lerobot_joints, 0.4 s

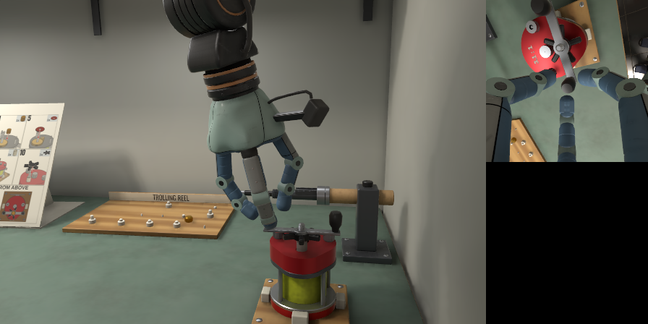R joints 20 12 123 -1 21 -165, 404 -170 151, 23 -15 -96, -81 53 -27, 29, tips 0 -22 146, 19 11 147, -19 11 146. Torso joints 247. Base. Camera -31 -373 309, 86 47 -20, 47 -88 -3
{"j1.pos": 20.2, "j2.pos": 11.7, "j3.pos": 123.2, "j4.pos": -1.4, "j5.pos": 21.2, "j6.pos": -165.1, "grip.pos": 20, "thumb_x.pos": 0.0, "thumb_y.pos": -22.1, "thumb_z.pos": 146.1, "index_x.pos": 19.4, "index_y.pos": 11.0, "index_z.pos": 146.5, "middle_x.pos": -19.4, "middle_y.pos": 11.1, "middle_z.pos": 146.5, "t1.pos": 247.5, "forward.pos": 0.0, "left.pos": 0.0, "turn_left.pos": 0.0}

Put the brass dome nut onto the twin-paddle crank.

{"j1.pos": 18.4, "j2.pos": 5.7, "j3.pos": 121.5, "j4.pos": -1.4, "j5.pos": 26.6, "j6.pos": -164.3, "grip.pos": 20, "thumb_x.pos": 0.0, "thumb_y.pos": -21.8, "thumb_z.pos": 146.1, "index_x.pos": 18.8, "index_y.pos": 10.7, "index_z.pos": 146.5, "middle_x.pos": -19.6, "middle_y.pos": 11.1, "middle_z.pos": 146.5, "t1.pos": 247.5, "forward.pos": 0.0, "left.pos": 0.0, "turn_left.pos": 0.0}
